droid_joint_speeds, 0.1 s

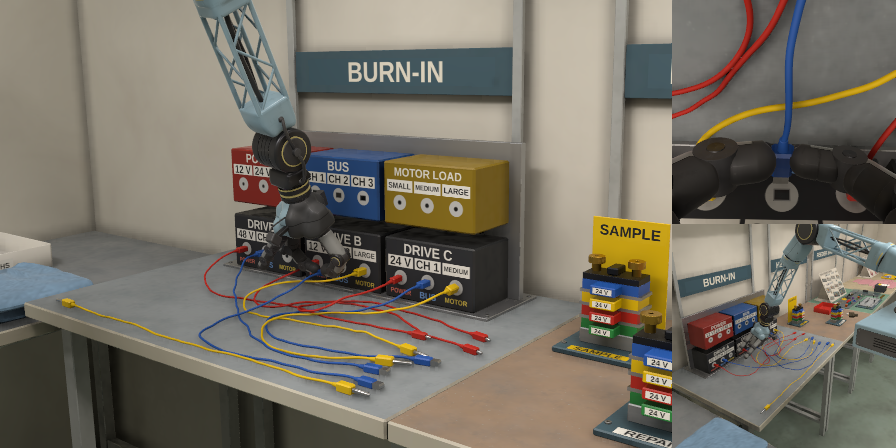R joints 4 69 6 85 0 4 -102, 882 31 897, 36 8 -93, -17 99 2, 8, tips 0 -18 157, 30 128 154, 0 14 159, -30 126 156. Torso joints 772. Camera -127 -1266 1330, 62 76 -20, 77 -63 -3

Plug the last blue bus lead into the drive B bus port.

[0.01, 0.00, 0.01, 0.00, 0.00, 0.00, -0.01, 1.00, 0.000, 0.000, 0.000, 0.000, 0.000, 0.000, 0.000, 0.000, 0.000, 0.000, 0.000, 0.000, 0.000]
